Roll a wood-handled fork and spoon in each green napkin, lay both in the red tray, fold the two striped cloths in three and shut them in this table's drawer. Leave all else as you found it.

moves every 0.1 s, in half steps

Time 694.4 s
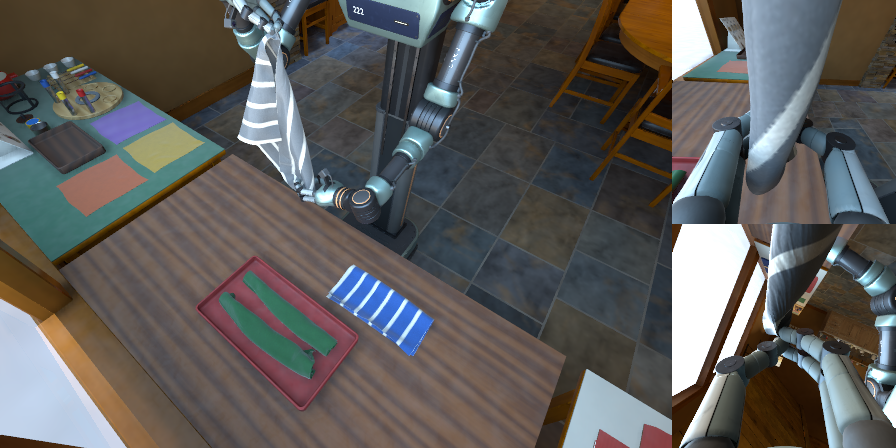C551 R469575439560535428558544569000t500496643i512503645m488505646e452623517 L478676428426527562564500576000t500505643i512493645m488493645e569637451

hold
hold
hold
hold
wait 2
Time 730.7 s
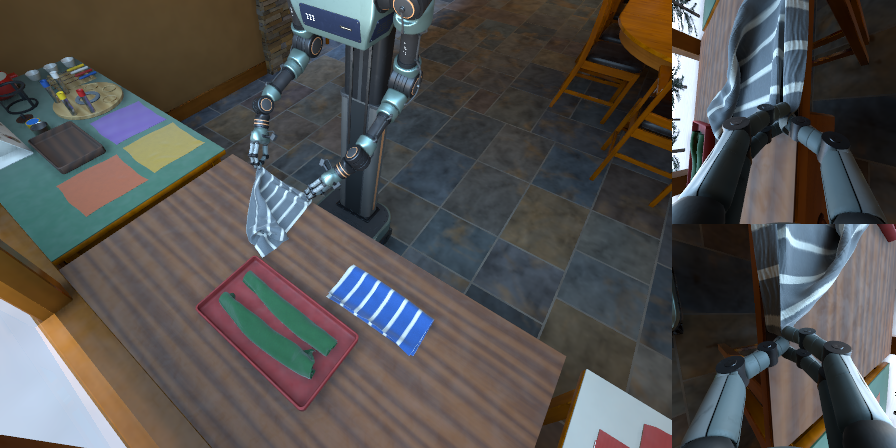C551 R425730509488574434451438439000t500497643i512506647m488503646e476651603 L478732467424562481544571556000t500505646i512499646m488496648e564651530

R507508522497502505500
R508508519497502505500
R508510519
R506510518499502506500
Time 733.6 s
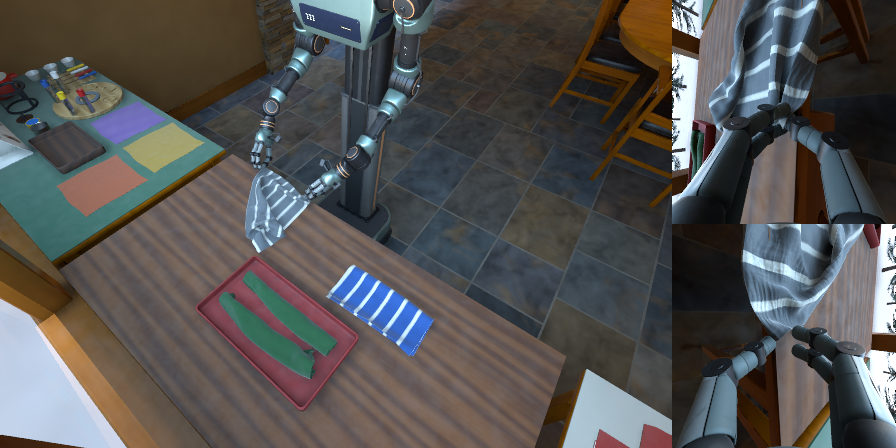C551 R426732510481567428456429445018t500482645i512517647m488516647e478649604 L478732467424562481544571555000t500504645i512499646m488499647e564651529

R497502500i500503500
R499504498t500496500i500504500m500504500
R499506498m500503500
R499508498t500496500i500504500m500504500
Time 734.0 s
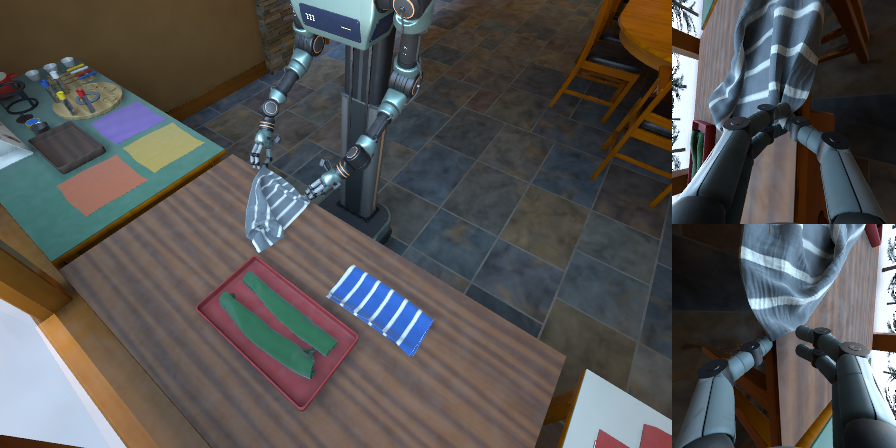C551 R425733510481567428456429445026t500478645i512521647m488521647e478650604 L478732467424562481544571555000t500504645i512499646m488499647e564651530

R496508498i500503500
R496508498t500496500i500504500m500504500
R498508497m500503500
R499508498i500503500
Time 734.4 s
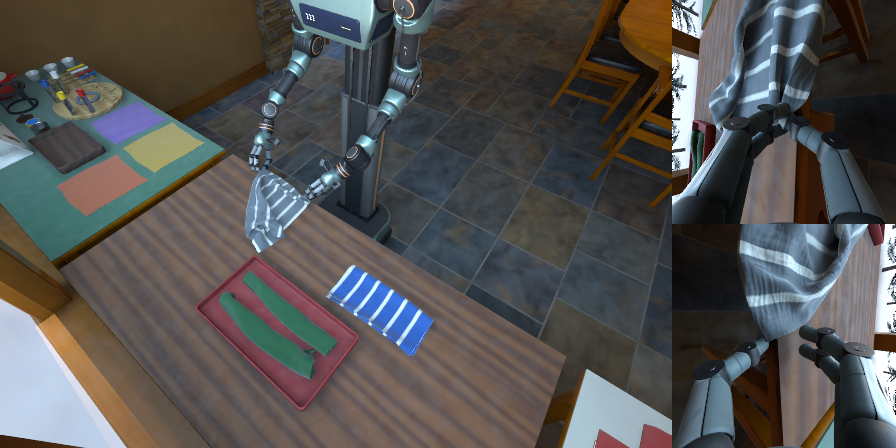C551 R424735509481567428457429445034t500474645i512525647m488525647e476651603 L478732467424562481544571555000t500504645i512499646m488499647e564651530

R499506498
Ri500501500m500501500
hold
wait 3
R502502499497498500500t500497500i500502500m500503500
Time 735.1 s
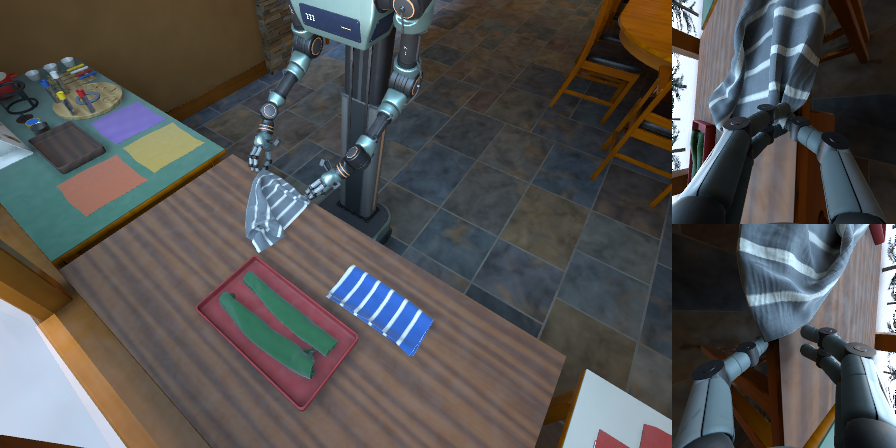C551 R424736509481567428456429445036t500473645i512526647m488526647e476651602 L478732467424562481544571555000t500504645i512499646m488499647e564651530

R500504497493496501500t500496500i500504500m500504500
R499504496490494500500t500495500i500505500m500505500
R500502497493496501500m500503500
R503500495496498501500i500502500
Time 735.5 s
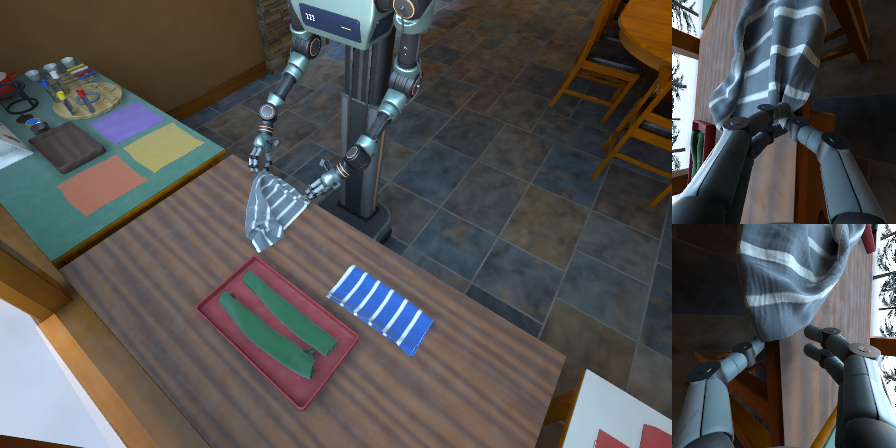C551 R424737509483563424458426447045t500469645i512530647m488530647e474651602 L478732467424562481544571555000t500504645i512499646m488499647e564651530

R510500490
R516498485
R520498484
R517496486
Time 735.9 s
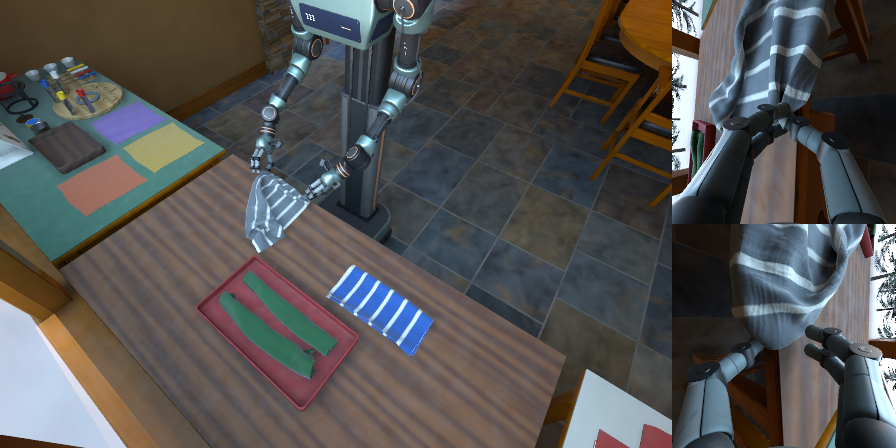C551 R427737506483563424458426448046t500468645i512531647m488531647e476652600 L478732467424562481544571555000t500504645i512499646m488499647e564651530

R513496490i500499500
R509496495t500505499i500496499m500496499
R506496501t500503500i500496500m500496500
R502492503t500504499i500497499m500497499
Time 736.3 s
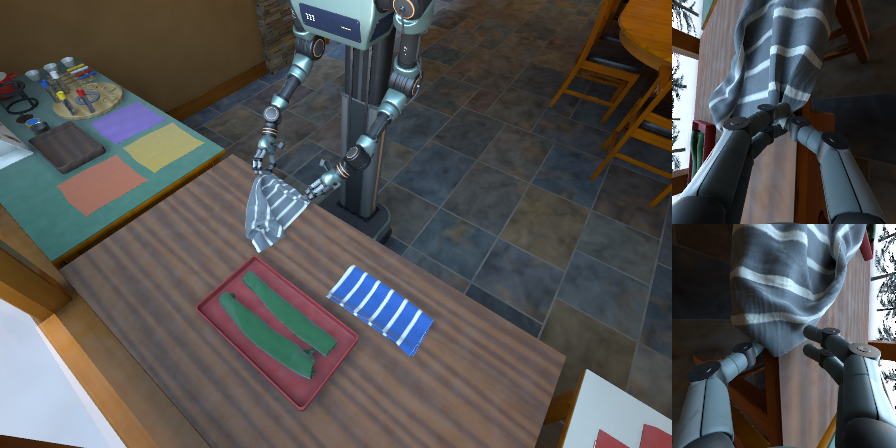C551 R429736505483563424459426448041t500471645i512528646m488528646e478651599 L478732467424562481544571555000t500504645i512499646m488499647e564651530

R502490503t500509498i500492499m500492499
R502488503t500502500i500499500m500499500
R502486503t500505500i500496500m500496500
R504488505t500500502i500499501m500499501
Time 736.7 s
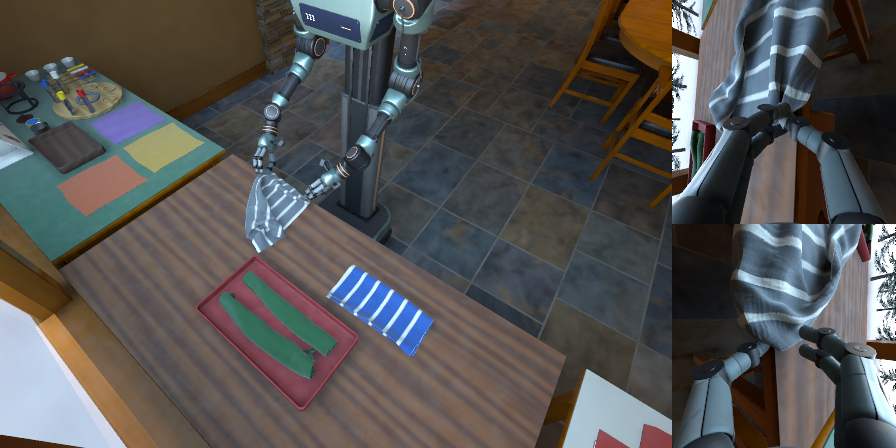C551 R429734505483563424458426448032t500475645i512525646m488525646e479651600 L478732467424562481544571555000t500504645i512499646m488499647e564651529

R502488503t500501500i500499500m500499500
R501488502t500508498i500493499m500493499
R500490500t500504500i500495500m500496500
R499490498t500503501m500496501
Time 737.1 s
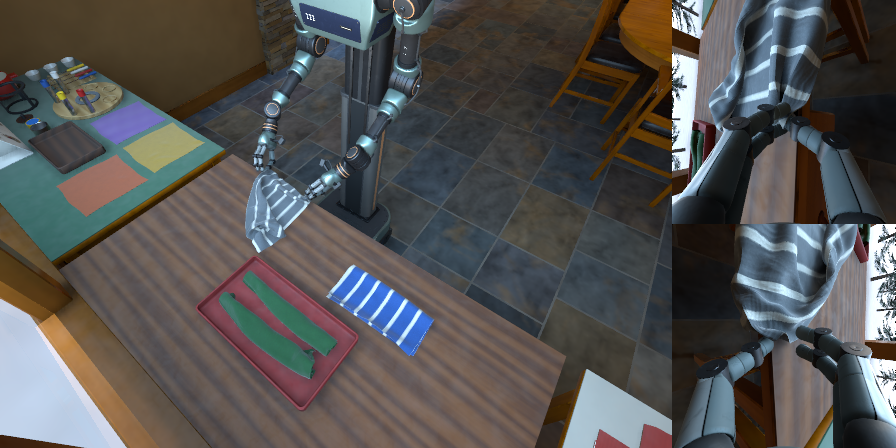C551 R430732506483563424458426448022t500481644i512520646m488520646e480650602 L478732467424562481544571555000t500504645i512499646m488499647e564651529

R499490498t500502502i500497501m500497501
Rt500503500i500496500m500496500
R500494500i500498500m500498500
Rt500507498i500496499m500495499
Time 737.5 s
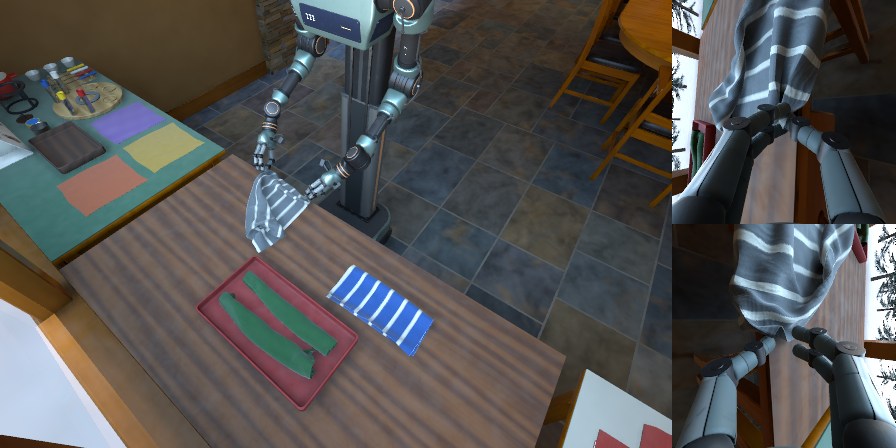C551 R429730506483563424458426448017t500482645i512516646m488517647e480650602 L478732467424562481544571555000t500504645i512499646m488499647e564651530

Ri500496499
Rt500506498m500495498
R502502499t500500501i500498500m500498500
Rt500503499i500497499m500497499
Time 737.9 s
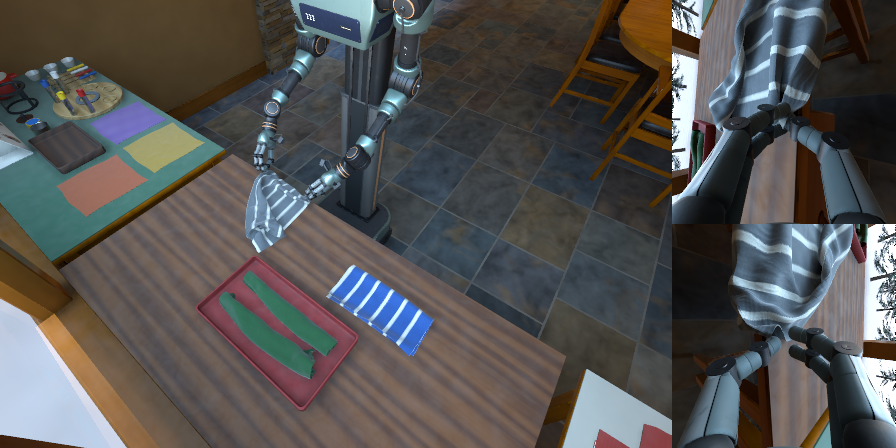C551 R429730505483563424458426448007t500488644i512513646m488512645e480650602 L478732467424562481544571555000t500504645i512499646m488499647e564651530

Rt500510496i500492497m500492497
R500498500t500501500i500499500m500500501
Rt500503499i500497499m500497499
R500500500t500495503i500503502m500503502
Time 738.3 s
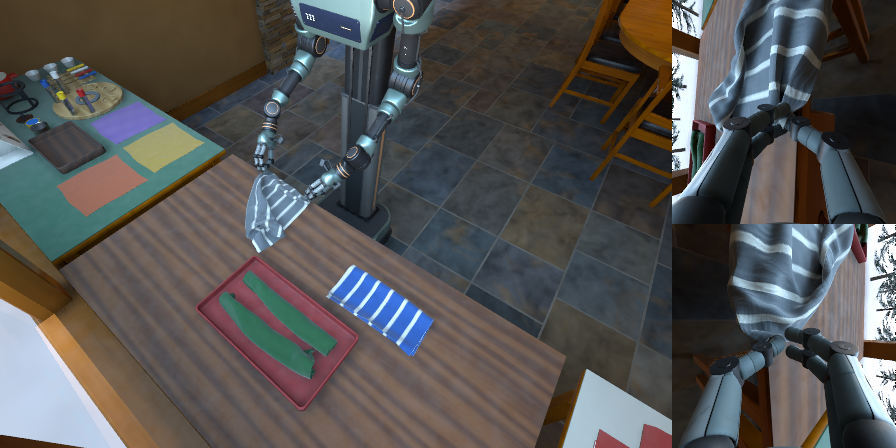C551 R429731505483563424458426448000t500492643i512509645m488509645e480650602 L478732467424562481544571555000t500504645i512499646m488499647e564651530

R500502500t500503500i500498500m500498500
R502504499t500497501i500503501m500502501
Rt500506498i500496499m500495499
Rt500497502i500500501m500501501
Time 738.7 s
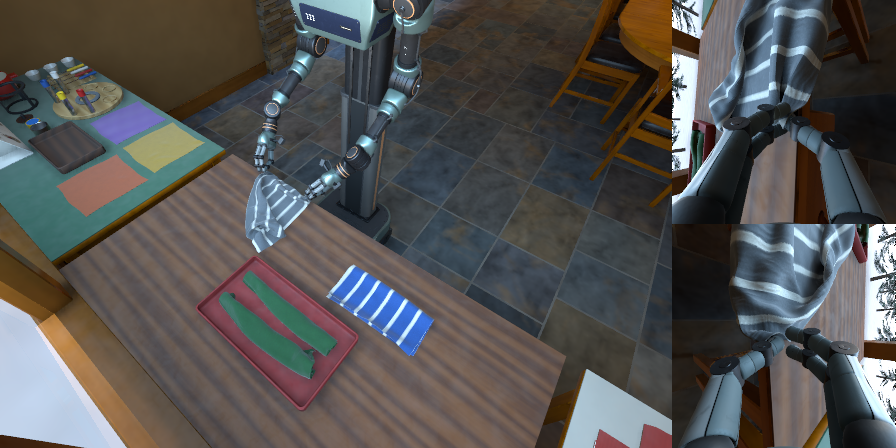C551 R429731505483563424459426448001t500492644i512510645m488509645e480650601 L478732467424562481544571555000t500504645i512499646m488499647e564651530

Rt500503499i500498499m500498499
Rt500498502i500500501m500500501
R500500500t500502501i500498501m500497501
hold
Rt500503501i500497501m500496501
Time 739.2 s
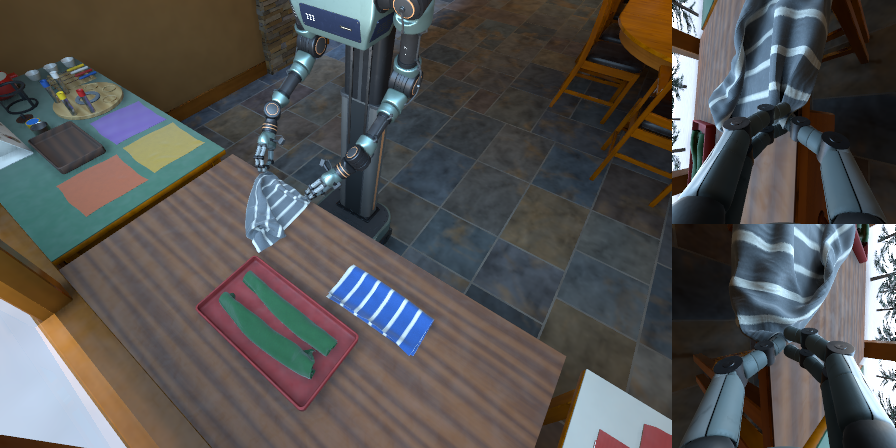C551 R429731505483563424458426448000t500493645i512507646m488506646e480650601 L478732467424562481544571555000t500504645i512499646m488499647e564651530

R501500502t500504500i500496500m500495500
Rt500504500i500495500m500495500
Rt500504500i500495500
Rt500505498i500496499m500495498
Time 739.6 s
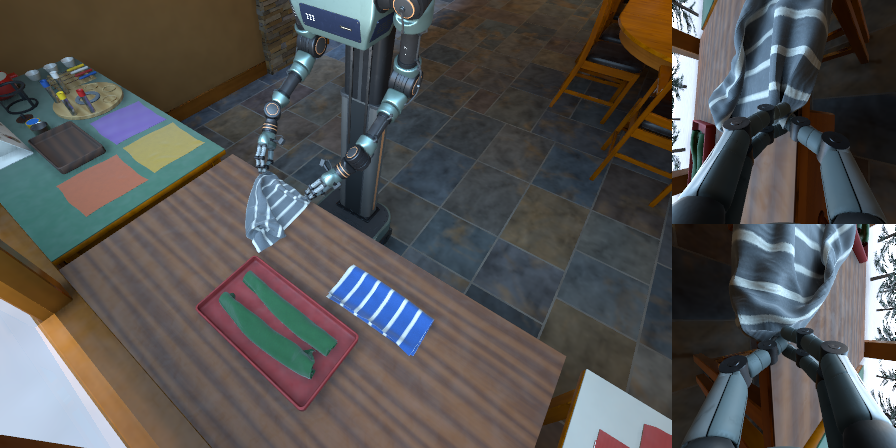C551 R430732505483563424458426448000t500495646i512505647m488504648e480650601 L478732467424562481544571555000t500504645i512499646m488499647e564651530

Rt500513493i500490495m500488494
Rt500521488i500484491m500482491
Rt500522487i500483491m500481490
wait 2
R500496500t500517490i500487493m500485492
R500494503t500508495i500493496m500493496
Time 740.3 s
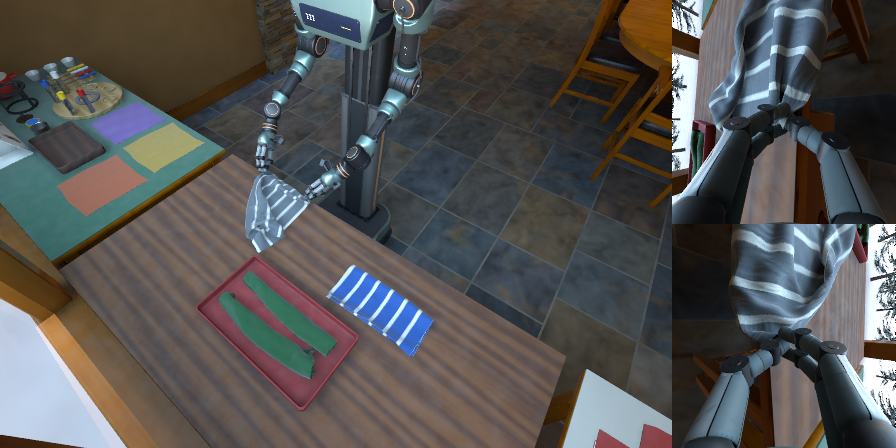C551 R429731505483563424459426448000t500499645i512502646m488501647e480650601 L478732467424562481544571555000t500504645i512499646m488499647e564651530

R499494506t500493500i500506500m500507499
R498494507t500494501i500504501m500505500
R498494507t500488501i500511501m500511500
R498494507t500494501i500505501m500505501
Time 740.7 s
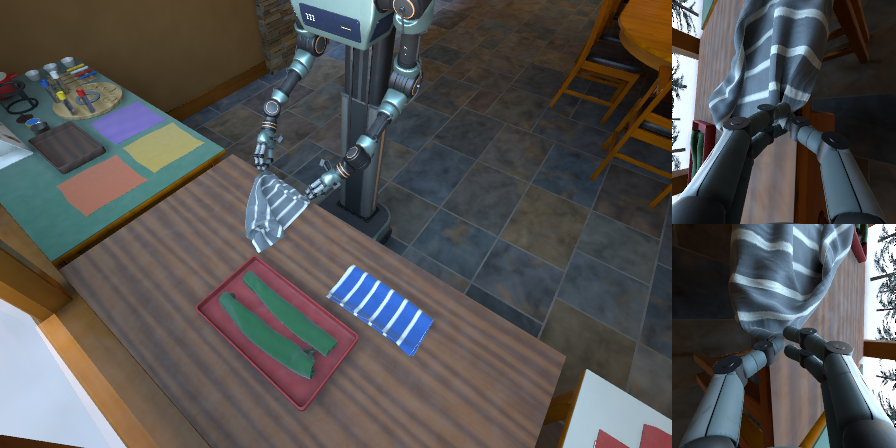C551 R429730507483563424458426448002t500490646i512509647m488509646e480650603 L478732467424562481544571555000t500504645i512499646m488499647e564651530

R498496507t500491500i500509500m500509500
R498498507t500497500i500503500m500503500
R496500508t500493500i500507500m500507500
R493500511t500497500i500504500m500504500
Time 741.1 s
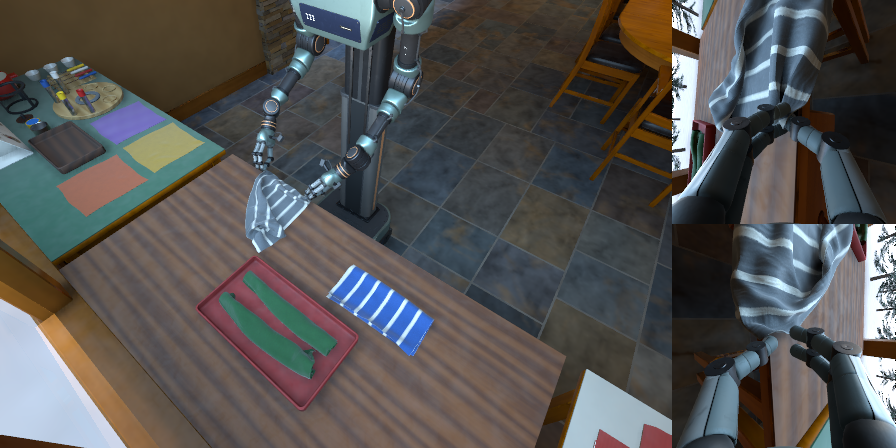C551 R428730508483563424459426448015t500483646i512515647m488515646e479649604 L478732467424562481544571555000t500504645i512499646m488499647e564651530

R493500513t500494500i500506500m500506500
R492500516t500497500
R491500515t500495500i500505500m500505500
R493500513
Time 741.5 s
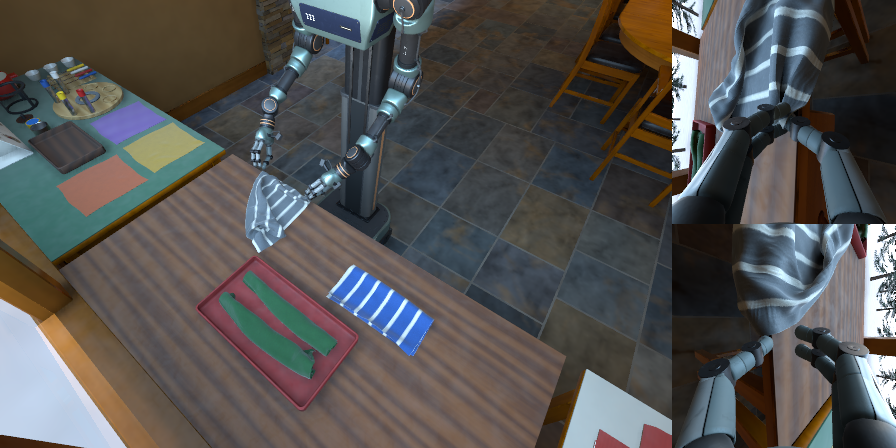C551 R426730511483563424458426448025t500478646i512521647m488521646e477649607 L478732467424562481544571555000t500504645i512499646m488499647e564651529

R494500512t500495500i500505500m500505500
R496502511
R499502508498500501500t500495500i500505500m500505500
R501504507497500502500
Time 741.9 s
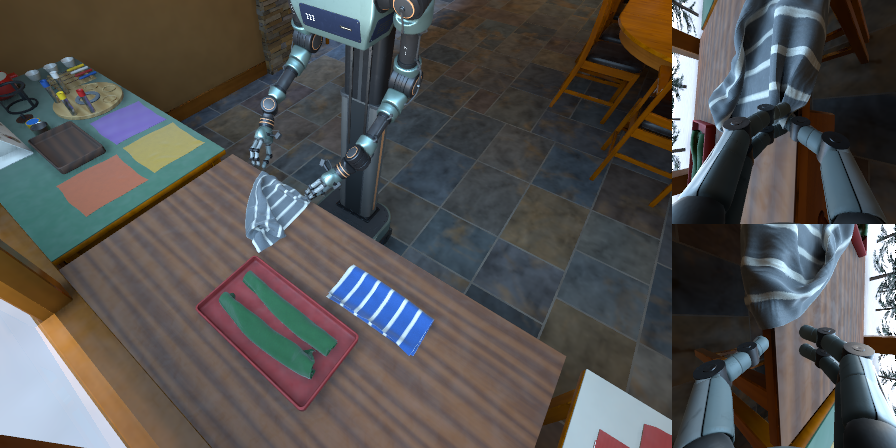C551 R426731513483562423459425448035t500473646i512526647m488525647e476648608 L478732467424562481544571555000t500504645i512499646m488499647e564651530

R499506506t500495500i500505500m500505500
R498510504498502504500
R498512504498502504500t500496500i500504500m500504500
R501512504498502504500t500497500i500503500m500503500
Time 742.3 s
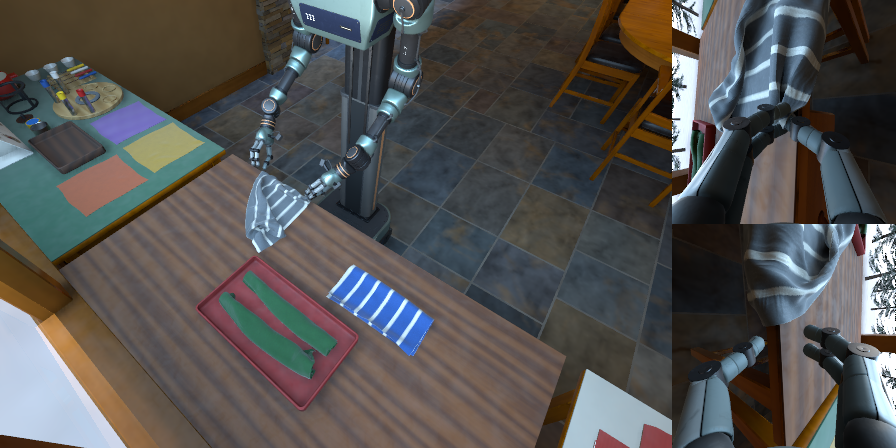C551 R425733514481561423460423450043t500469646i512530647m488529647e476648608 L478732467424562481544571555000t500504645i512499646m488499647e564651530

R501514504497502502500t500496500i500504500m500504500
R501516502497502502500m500504500
R501516502498502504500t500496500i500505500m500505500
R500516500498502504500
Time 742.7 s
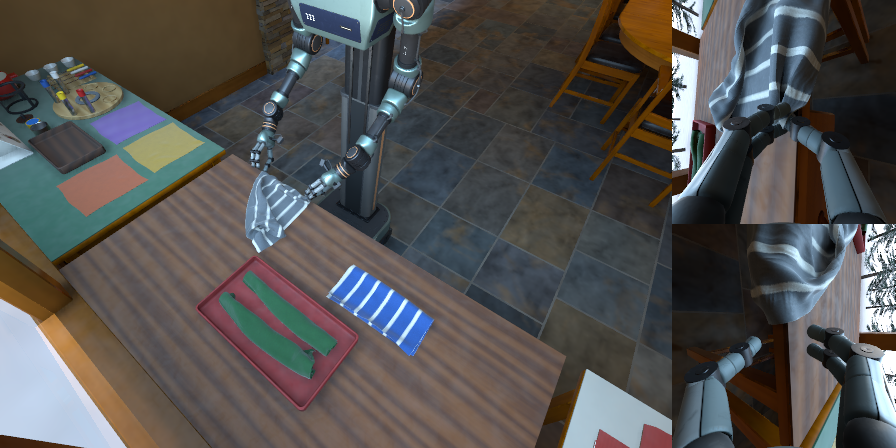C551 R425736515478559422461421452052t500465646i512534647m488534647e476649606 L478732467424562481544571555000t500504645i512499646m488499647e564651530

R501512502
hold
Rt500499500
hold
R502496499t500503500i500497500m500497500
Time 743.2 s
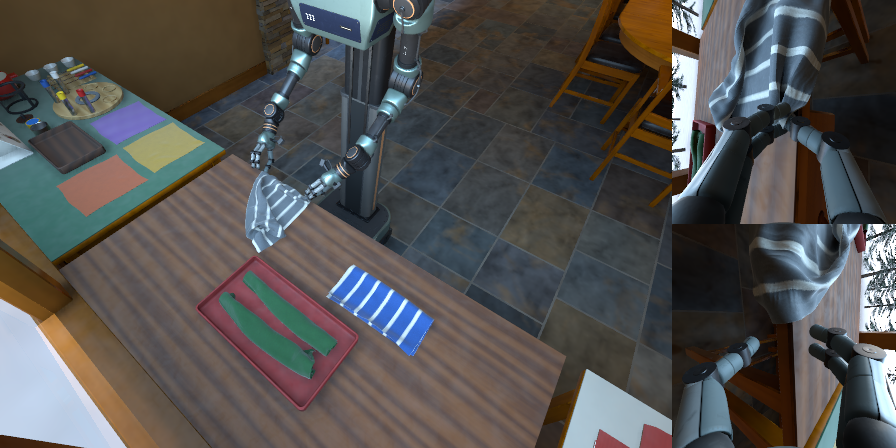C551 R425737515478558422462421452056t500463646i512536647m488536647e475650605 L478732467424562481544571555000t500504645i512499646m488499647e564651530

R503488498505498496500t500506499i500495499m500496499
R503478498509500493500t500503500i500497500m500497500
R500472500513500490500t500507499i500494499m500495499
R500470497514500489500t500502500i500497500m500497500
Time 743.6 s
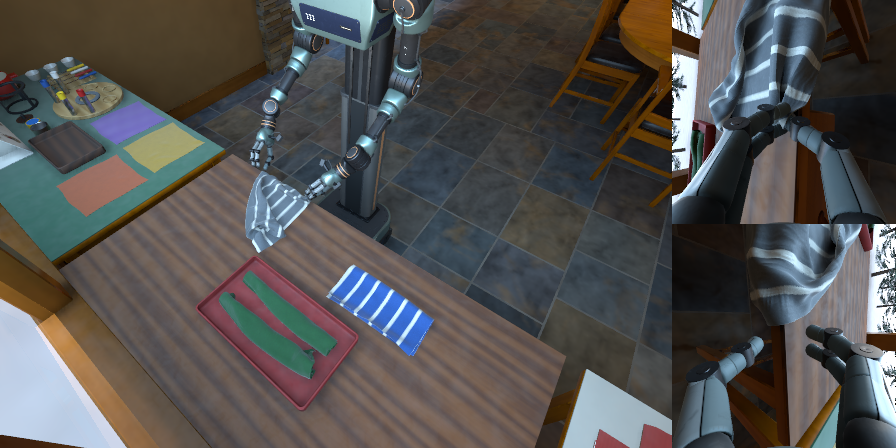C551 R425733514481564426458426447045t500469645i512531646m488531646e476649607 L478732467424562481544571555000t500504645i512499646m488499647e564651529

R501468494519500488500t500505499i500496499m500496500
R501470494522502486500t500502501i500498501m500498501
R499474493523502484500t500503501i500497501m500496501
R501482489525502483500t500504501i500496501m500496501
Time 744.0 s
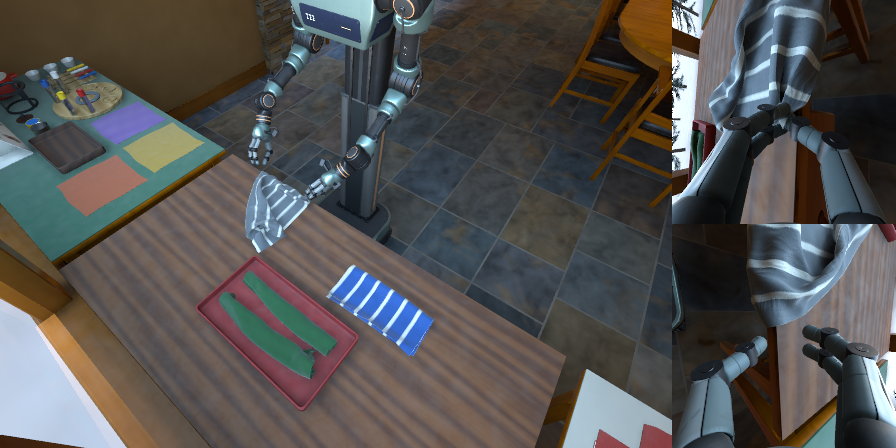C551 R426728513488576437451440437038t500472646i512528647m488528647e477649607 L478732467424562481544571555000t500504645i512499646m488499647e564651529

R501486482528502481500t500501500i500499500m500498500
R500490474528502478500t500507498i500494498m500495498
R500490467530500477500t500503500i500496500m500496500
R500492462531500475500t500505500i500495500m500495500
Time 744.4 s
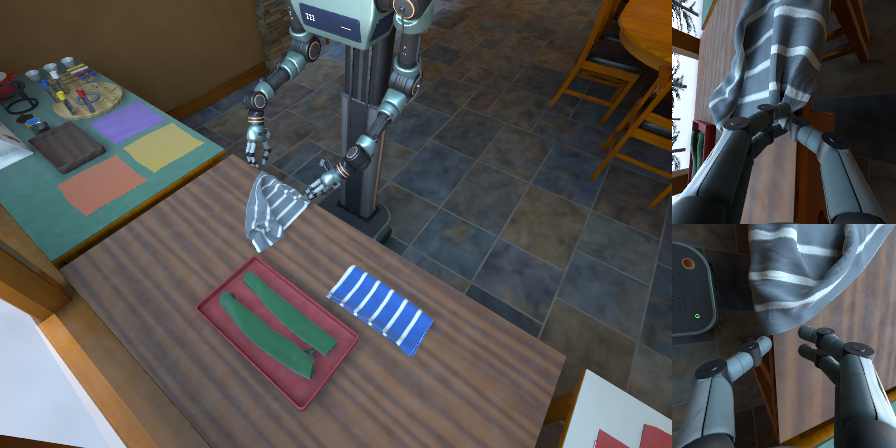C551 R426726508501589454443462427029t500477645i512523646m488523646e474653597 L478732467424562481544571555000t500504645i512499646m488499647e564651530

R500494462531500478500i500496501
R499494463531500478500t500504500i500495500m500495500
R499496470531500478500t500502500i500498500m500498500
R499500476527500479500t500508498i500494498m500494499
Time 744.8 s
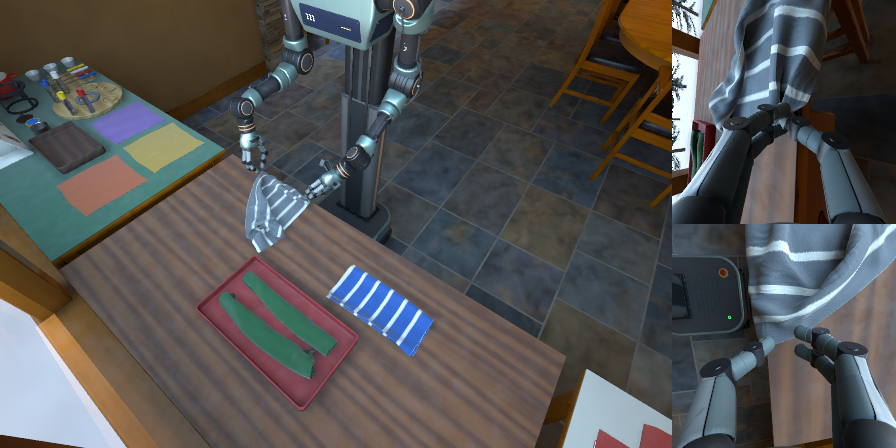C551 R426726501515595474438489422021t500481645i512519647m488519646e467657580 L478732467424562481544571555000t500504645i512499646m488499647e564651530

R498510484520500484500t500501500i500498500m500498500
R497518490516500488500t500504499i500496499m500496499
R499524493514498489500t500498501i500501501m500500501
R501522494511498491500t500498501
